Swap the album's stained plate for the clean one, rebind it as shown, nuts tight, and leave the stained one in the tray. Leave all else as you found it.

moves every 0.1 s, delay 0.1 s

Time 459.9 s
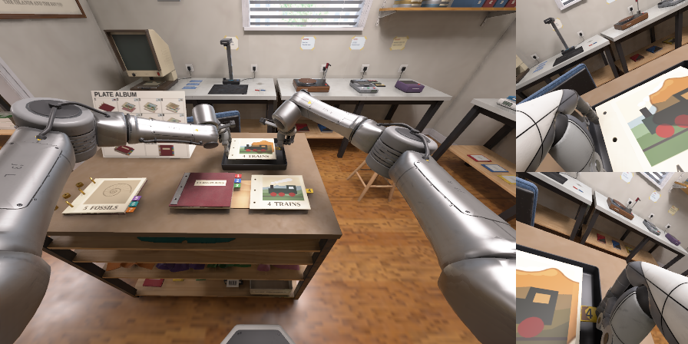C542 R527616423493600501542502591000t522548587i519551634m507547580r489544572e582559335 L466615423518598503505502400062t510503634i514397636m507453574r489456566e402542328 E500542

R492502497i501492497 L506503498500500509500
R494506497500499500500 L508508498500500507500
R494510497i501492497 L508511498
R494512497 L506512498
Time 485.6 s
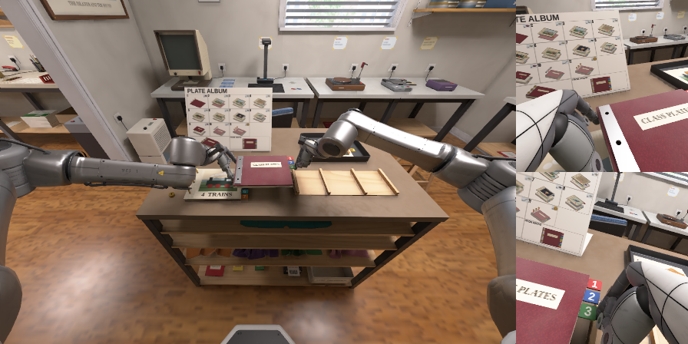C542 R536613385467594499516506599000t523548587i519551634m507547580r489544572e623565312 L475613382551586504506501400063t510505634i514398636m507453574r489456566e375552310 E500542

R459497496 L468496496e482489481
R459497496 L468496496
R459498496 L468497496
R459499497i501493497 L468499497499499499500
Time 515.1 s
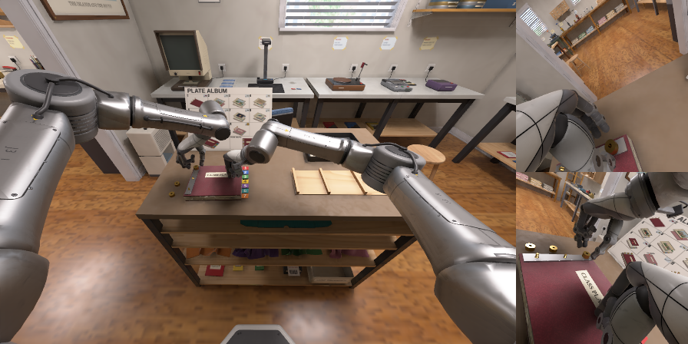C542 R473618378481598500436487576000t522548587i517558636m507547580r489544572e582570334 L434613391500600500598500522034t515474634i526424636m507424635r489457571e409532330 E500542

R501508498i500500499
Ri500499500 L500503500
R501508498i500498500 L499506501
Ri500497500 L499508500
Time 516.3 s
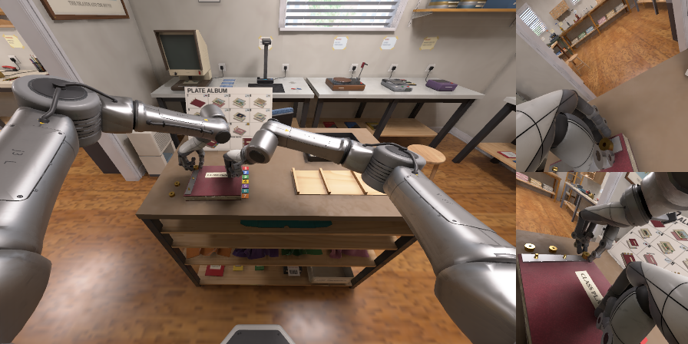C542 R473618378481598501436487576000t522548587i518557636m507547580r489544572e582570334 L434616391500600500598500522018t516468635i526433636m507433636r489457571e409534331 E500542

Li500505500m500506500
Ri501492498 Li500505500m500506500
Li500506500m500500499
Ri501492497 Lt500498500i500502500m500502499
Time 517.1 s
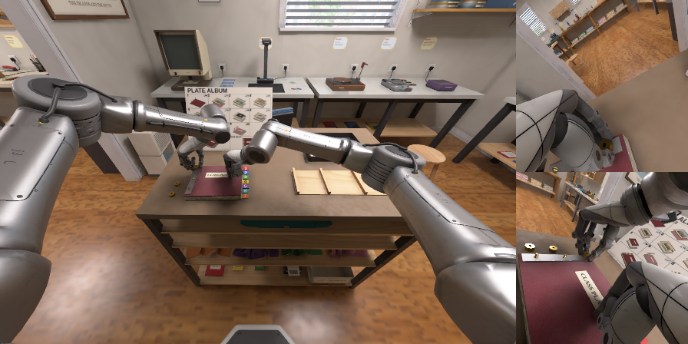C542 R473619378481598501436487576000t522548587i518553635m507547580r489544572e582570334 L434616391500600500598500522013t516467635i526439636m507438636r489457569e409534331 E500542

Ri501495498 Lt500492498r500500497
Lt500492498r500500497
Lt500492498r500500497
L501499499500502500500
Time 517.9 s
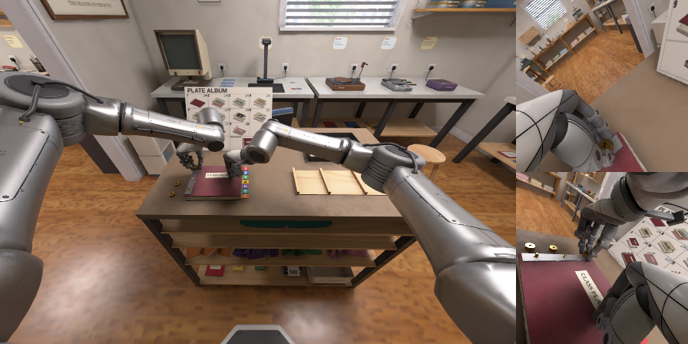C542 R473619378481598500436488576000t522547587i520550634m507547580r489544572e582570334 L434616391500600500599500483012t516467635i526439635m507438636r489456563e404532328 E500542

L501499499501559500500t501489497
Ri500498499 L500499498500559499500t500488496r500499499e457496471
Ri500498499 L500499498500559499500t500489497r500498499
L500498498501559499500t500489497m500507497
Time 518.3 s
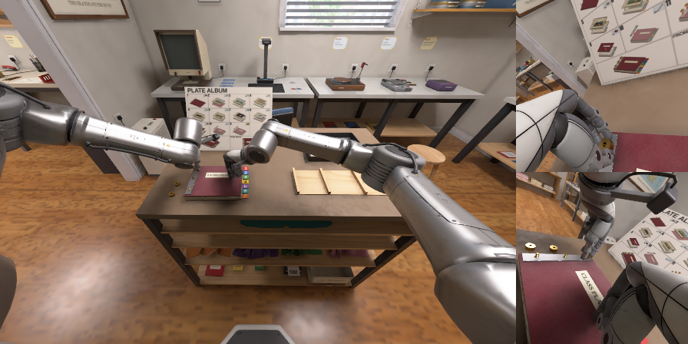C542 R473619378481598500436488576000t522547587i519549634m507547580r489544572e582570334 L434616391499600499552500415011t516466634i526439635m507438636r489455561e388529318 E500542

Ri500497499 L500498498501558499500t500490497i498506498e470500473
L499498498500556499500t500490497m500508496
Ri500499500 L500499498500550499500t500491497i498507498e497482491
L500499498500544498500t500491498
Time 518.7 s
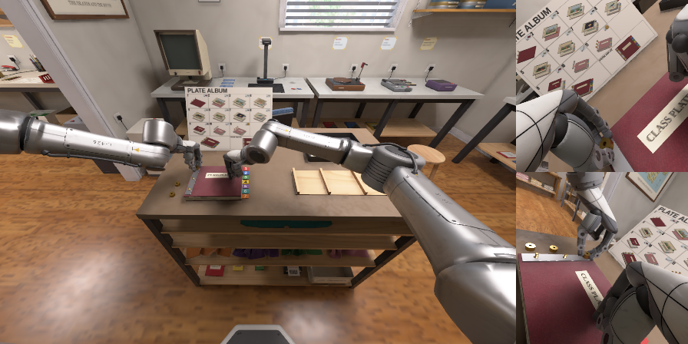C542 R473619378481598500436488576000t522547587i519549634m507547580r489544572e582570334 L434617391499600499474499403011t516466634i526438636m507438636r489453560e376527307 E500542

Ri499500500 L500499499500533498500t499491497
L500498502501520499500t499491498e517485509
L499498501501513500500t500490497e493516500
Ri499501500 L498498500500513500500t500488497i499505498m499506497e485527497
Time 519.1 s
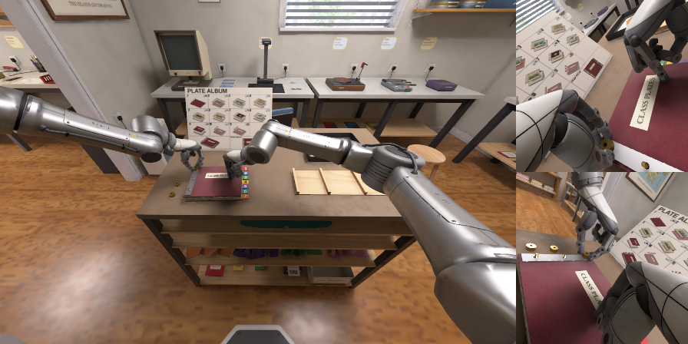C542 R472619378481598500436488576000t522547587i519550634m507547580r489544572e581570334 L434617391500600500437500422012t516467634i526439635m507439635r489453560e381516309 E500542

Ri499501500 L498498500500514501500t500488497e488526499
L499498500500518501500t500489497
L499498500500524501500t499490497i498507498
L499498500499528500500t499490497
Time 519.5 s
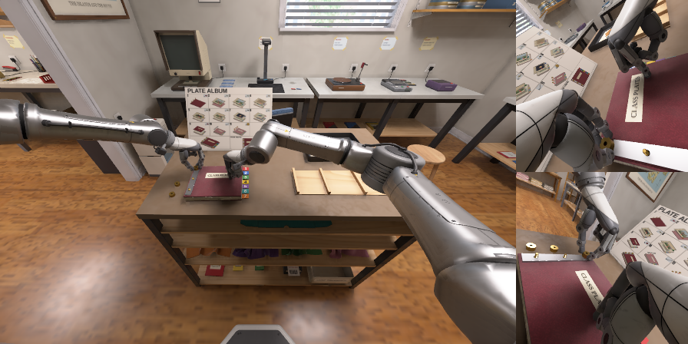C542 R473619378481598500436488576000t522547587i519549634m507547580r489544572e582570334 L434617391500600501421500439011t516466634i527438636m507439635r489453560e376527307 E500542

Ri499501500 L499498500499530499500t499491497i498508497
Ri499503501 L499498500499534500500t499491498
L500498500500539500500t499491498m500507497
L500498501500546500500t499492498e534525532
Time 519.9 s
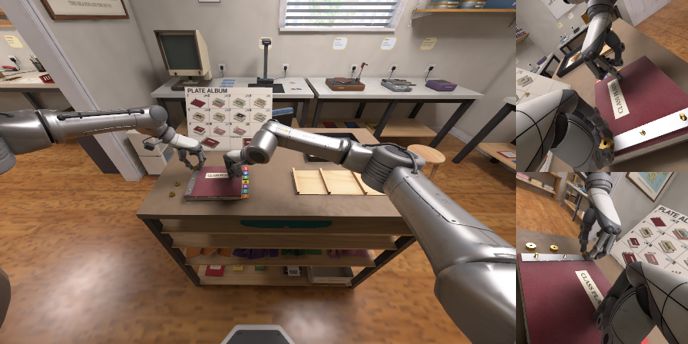C542 R473619378482598500436488576000t522547587i519549634m507547580r489544572e582570334 L434616391500600501402500481011t516465634i527437636m506439635r489453560e376539311 E500542

Ri499504501 L499499501499552500500t499491497
L499499501499557501500t499492497i498508497
Ri499504501 L499500500499558501500t498492497e567514538
Ri499505501 L500500500500559502500t498493498i497508498
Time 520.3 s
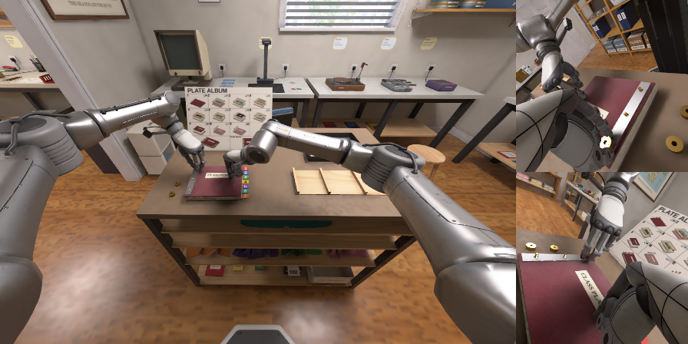C542 R473619378482598500436488576000t522547587i519549634m507547580r489544572e582570334 L434616391501600501415501553011t516464633i527436636m507438636r489453560e391548323 E500542

L499499500500557502500t498494499i498507498m500507497e565505527
Ri498506501 L499499499499537502500t499498500i499503500m500503499
Ri498507502 L499499499499511502500t500500499i501500500m500499500
Ri498507502 L498499499499479502500t500500499i500499500
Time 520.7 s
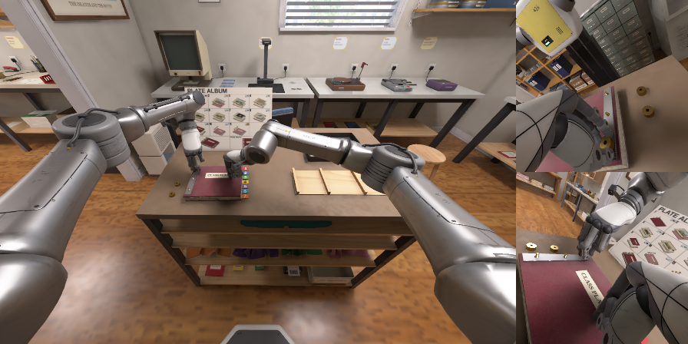C542 R472619378481598500436488576000t522547587i519550634m507547580r489544572e581570334 L434616391502600500463500593012t516465634i527436637m507437636r489453560e412550333 E500542

Ri498508502 L498498499500455501500t500501499i500499499e464495487
Ri498508502 L498498499500442500500t500501500i500499499m500500499
Ri498509502 L499497499500439500500t499503500i500498499m500498499e442488470
Ri498510502 L499498499499440499500t499506501i499493499m500493499r500501503
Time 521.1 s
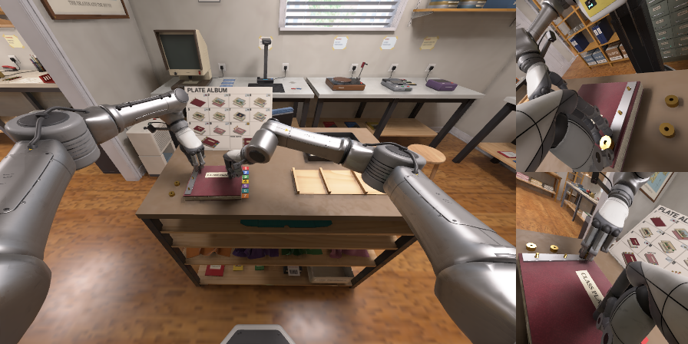C542 R473618378481598500436488576000t522547587i519550634m507547580r489544572e582570334 L434616391499600501416499554016t516466633i527433636m507435636r489453560e399547328 E500542

L499498498500444498500t498510501i499489500m500487499r500501505e453481466
Ri497511502 L500499498500451498500i499492500m500490500r500501506
Ri497512503 L501498499501457498500t499504500i499497500m500495500r500501506
Ri497512503 L501498499501463499500r500501505e485477483
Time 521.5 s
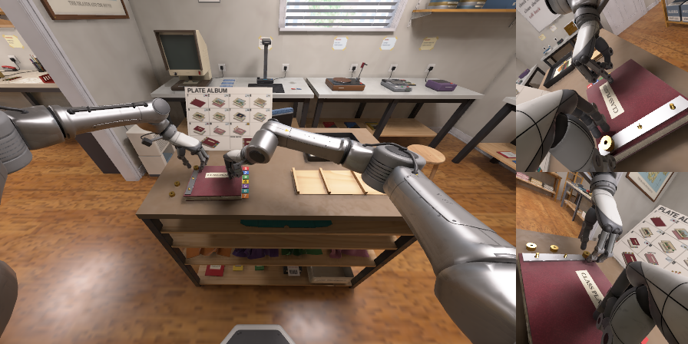C542 R473618378482598500436488576000t522547587i519551634m507547580r489544572e582570334 L434616391499600500401499483036t514475634i526424636m507423635r489454566e380540315 E500542

Ri497513503 L500499499501468499500t500499500m500501500r500502504
L501499499500471499500r500502503
L501500499500472499500e507469497
L501499500501475500500
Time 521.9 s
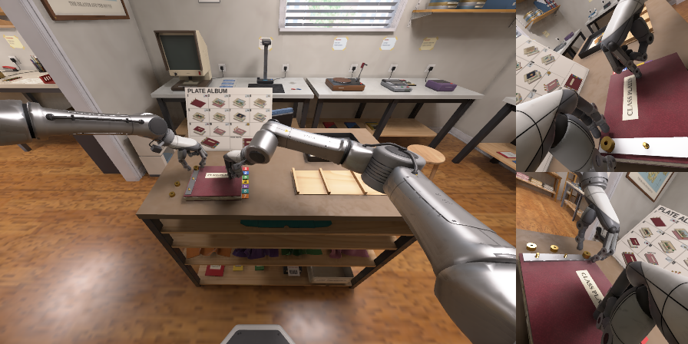C542 R473619378482598500436488576000t522548587i519552634m507547580r489544572e582570334 L434616391499600500416499446035t514475634i526424635m507424635r489456570e376530309 E500542

Ri497513503 L501499500501478500500e517468503
L501499499500479500500e506487500
Ri497513503 L502500497499476500500e485518493
Ri497513502 L500501498500469500500
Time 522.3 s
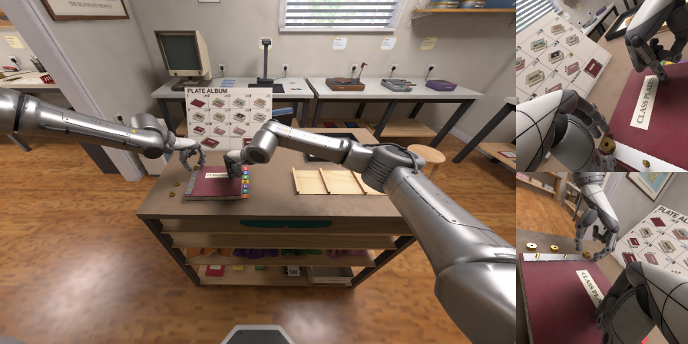C542 R473619378481598500436488576000t522548587i518553635m507547580r489544572e582570334 L434616391499600499441499419034t514475634i526424635m507424635r489457571e380518308 E500542

L498500501501461499500
L500499502502454499500
L501500501501448500500e511516516
Ri497514503 L501500500501443501500
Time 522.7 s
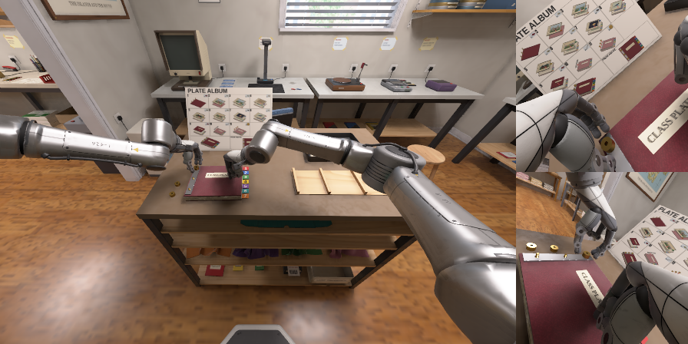C542 R473619378482598500436488576000t522548587i518552635m507547580r489544572e582570334 L434616391501600500495500400034t514475634i526424635m507424635r489457571e374530306 E500542

L501500500500440501500t500497500i500503500m500503500e536504533
L502500500500439501500t501495500i500505500m500505500
L501500500499439501500i500505500m500505500e549503536
L501500500499439501500t501496500i500505500m500505500
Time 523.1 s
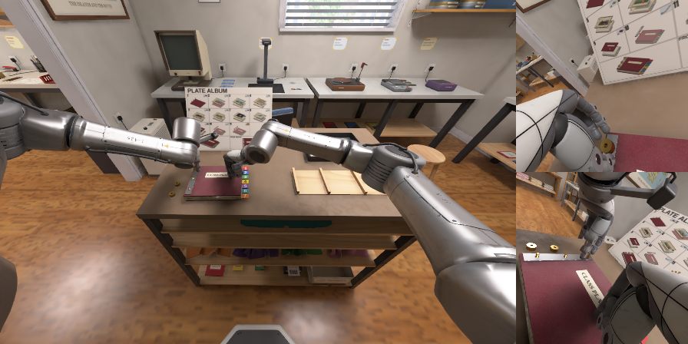C542 R473619378482598500436488576000t522548587i518553635m507547580r489544572e582570334 L434616392502600501572499430027t515471634i526428635m507428635r489457571e385532317 E500542

L501500499498440502500t501496500i500505500m500505500
L501502499498440502500t500501500i500505500m500505500e548514526
L502502499498450501500i500505500m500505500
L502500499499473501500i500505500m500505500
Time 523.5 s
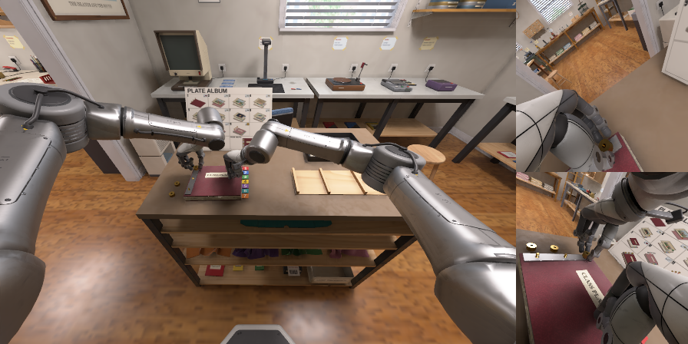C542 R473619378481598500436488576000t522548587i518553635m507547580r489544572e582570334 L434616392501600501600499508020t515470634i526434635m507434635r489457571e402536328 E500542

Li500505500m500501500
L500499498i500506500
L501499499499500500500i500504500
L501500499t500495499i499502499m500504499r500500499
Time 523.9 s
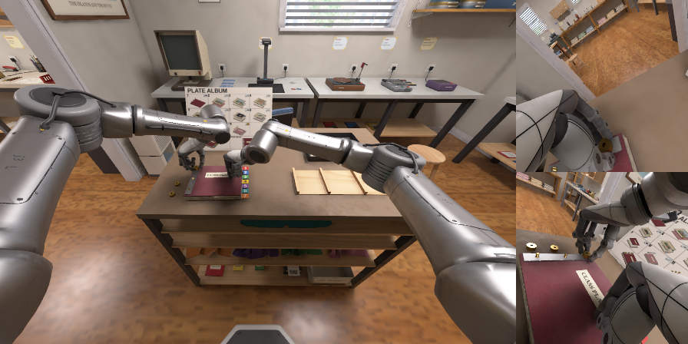C542 R473619378482598500436488576000t522548587i518553635m507547580r489544572e582570334 L434616391500600501598500522018t515471634i526438636m507435636r489457571e407537331 E500542

Lt501490498i498504498m500506498r500500497
L500500500500509500500t501488497i498506497m499507497
L501499500500530500500t500491498r500500497
L501498499500549500500t500492498r500500497e470490485
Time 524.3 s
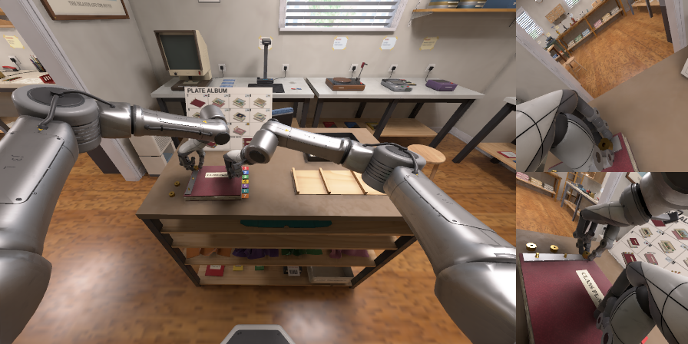C542 R473619378481598500436488576000t522548587i518553635m507547580r489544572e582570334 L434616391500600500599500513013t516467633i526438636m507437635r489457569e407537330 E500542

L501499498500558500500t500492498r500500497
L501499498500559500500t500492498r500500497e460490476
L500499499500559499500t500492498r500499497
L500499499500559499500t500492498r500499497
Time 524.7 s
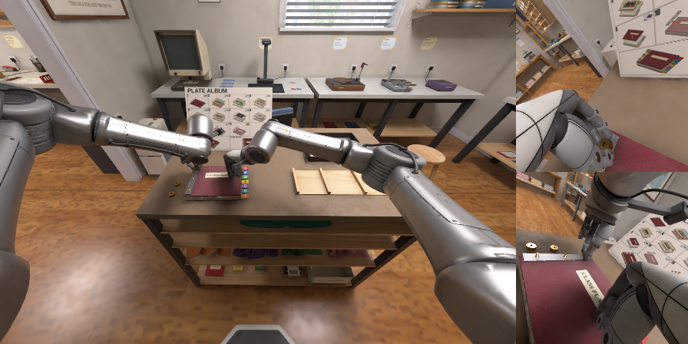C542 R473619378481598500436488576000t522548587i518553635m507547580r489544572e582570334 L434616391499600500578500437012t516466633i526438635m506437635r489457565e393533323 E500542

L500499499501559499500t500493498r500499497e460499468
L500499499501559499500t499493498
L500499499500557498500t499493498r500499498
L500499499500553498500t499493498e487487483
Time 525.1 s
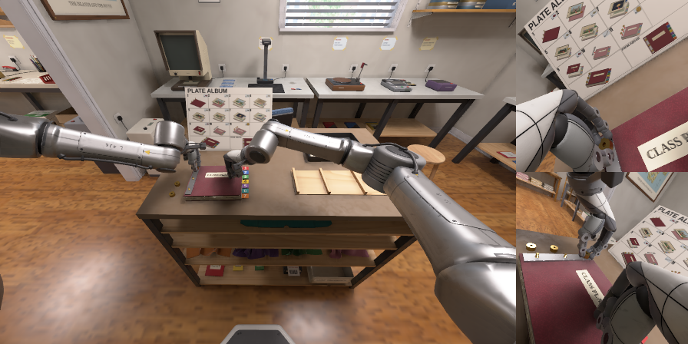C542 R473619378482598500436488576000t522548587i518554635m507547580r489544572e582570334 L434617391498600500505500400012t516466633i526438635m506437635r489456562e377532310 E500542

L500499499500547498500t499493498r500498499
L500499499500540499500t499493498
L499499500500531499500t499493498e520472509
L499498501501524499500t498493498e513488508
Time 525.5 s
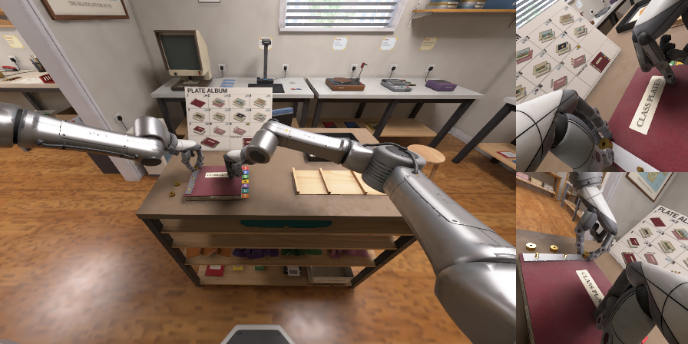C542 R473619378482598500436488576000t522548587i518554635m507547580r489544572e582570334 L434617391499600500444499417012t516466633i526438635m506437635r489454560e376524306 E500542

L500499501501522500500t498493498e498515504
L500499500500525501500t498493498m501504499
L499499500499527500500t498492498
Ri498511502 L500498500499529500500t498492498
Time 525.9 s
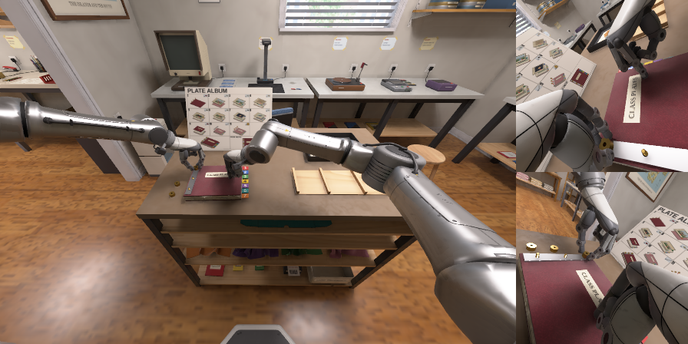C542 R473618378482598500436488576000t522548587i518554635m507547580r489544572e582570335 L434616391499600501420500441012t516466633i526438635m507438635r489453560e376526308 E500542

L500498499500531500500t498492498
L500499499500535500500t498492498
L500499500499540500500t498492498e523527524
L500499500499548500500t498492498
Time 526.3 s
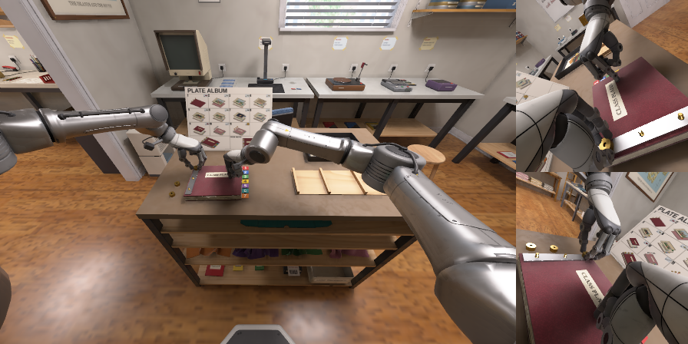C542 R473618378482598500436488576000t522548587i518553635m507547580r489544572e582570334 L434616391500600501401500483012t516466633i526438635m507438635r489453560e377539311 E500542

L500499500499554501500t498493498e549523539
L500499500499557501500t498492498
Ri497512502 L500500500499559502500t498493498e569512539
L500500500500559502500t498493498
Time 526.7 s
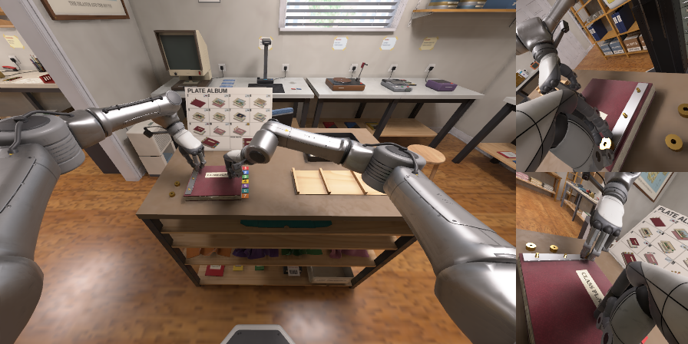C542 R473619378482598500436488576000t522548587i518553635m507547580r489544572e582570334 L434617391502600501417501556012t516466634i526438636m507438635r489453560e393548324 E500542

L500499500500553502500t498495499i499505499m500503499
Ri497512502 L500499499499532502500t499499500i500502500m500501500
Re498504499 L500499499499505502500t500501500i500501500m500499500e517500506
L499499499499474502500t500501500i499500499
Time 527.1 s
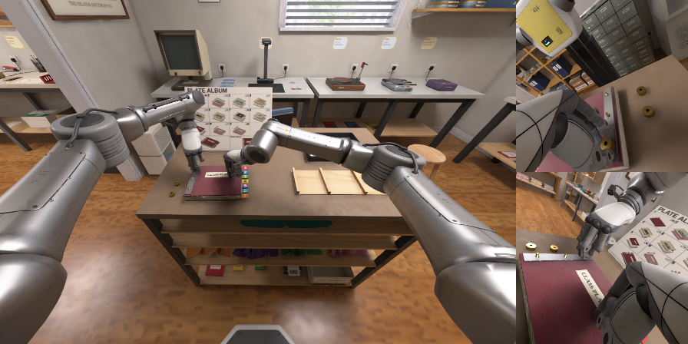C542 R473618378481598500436488576000t522548587i518554635m507547580r489544572e582570334 L434616391502600501463500593013t516466634i527436636m507438636r489453560e411550333 E500542

L499498499499452502500t500501500i499499499m500499500
L498499499500442501500t500501500m500499500e446492475
L498498499500440500500t499503500i500498500m500496500
L499498499500441499500t499508500i500491500m500490500r500501503e447483466
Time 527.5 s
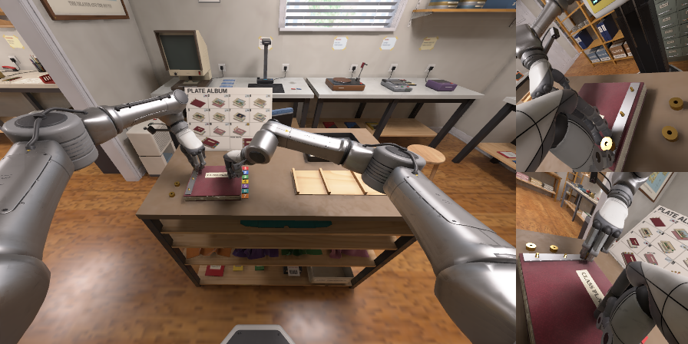C542 R473619378481598500436488576000t522548587i518554635m507547580r489544572e582570334 L435616391498600500414498551016t516468634i526435636m507436636r489453560e398547327 E500542

L499498499500445498500t498509500i500488500m500488500r500503507
L499499498501452498500t499506500i499491500m500491500r500503507e466478471
Ri498512502 L500499498501459499500t500502500i500497500m500496500r500502507
L500499499501465499500t500499500
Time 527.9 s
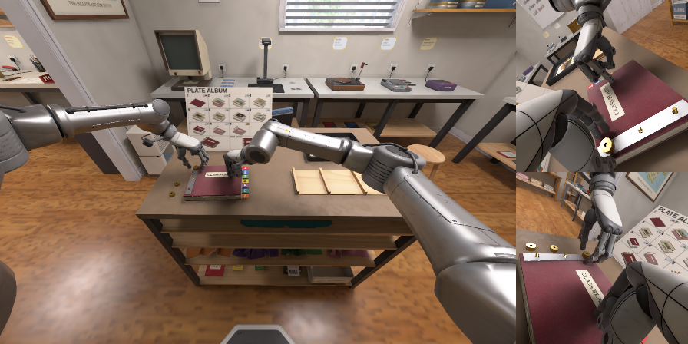C542 R473618378482598500436488576000t522548587i518554635m507547580r489544572e582570334 L434616391499600499401499487035t514476634i526424636m507425636r489456566e380539314 E500542

L500500500501469499500t500498500r500500503e495475489
L500500500501471500500
L501499499501474500500
L501499499501478500500
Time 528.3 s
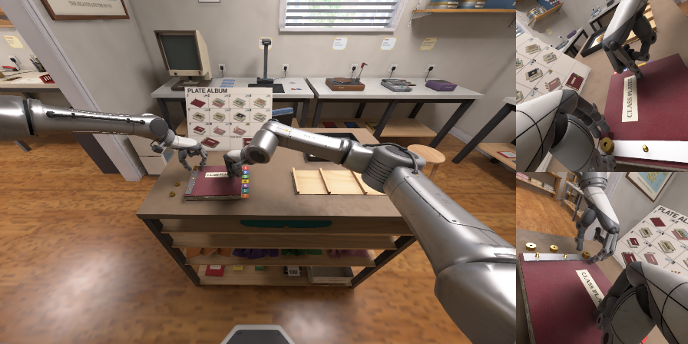C542 R473619378482598500436488576000t522548587i518554635m507547580r489544572e582570334 L434616391500600500420500440034t514475634i526425636m507424636r489457571e377527309 E500542

L500499500501481500500
L500499500500483500500e517476504
L501500498499482500500
L501502497500474500500
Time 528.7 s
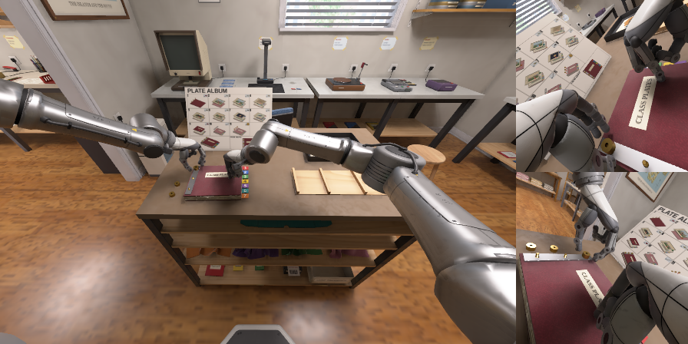C542 R473619378481598500436488576000t522548587i518554635m507547580r489544572e582570334 L434616391500600499439499421034t514475634i526425636m507424636r489457571e383514309 E500542

L500501498501465500500
L498499501502456500500
L501498501501450500500e506517512
L502499501501444500500
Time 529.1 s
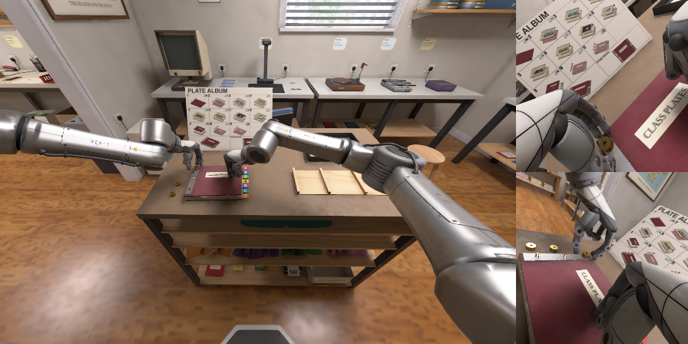C542 R473619378482598500436488576000t522548587i518554635m507547580r489544572e582570334 L434616391500600500488500401034t514475634i526425636m507424636r489457571e375527307 E500542

L502499501500441500500t500499500i499503500m500502500e532504530
L501501500500440501500t501496501i499506500m500505500
L501500500499440502500i500506500m500505500e547502535
L501501499499439502500t501496500i500506500m500506500
